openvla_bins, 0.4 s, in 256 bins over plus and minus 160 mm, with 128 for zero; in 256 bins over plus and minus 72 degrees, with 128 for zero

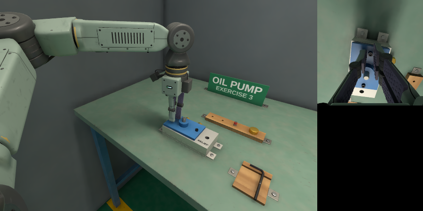R 52 32 535, 0 85 52, 49 -46 74, 13. Camera 373, -1 -85 -52

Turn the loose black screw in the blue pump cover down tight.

127 128 128 128 138 134 0
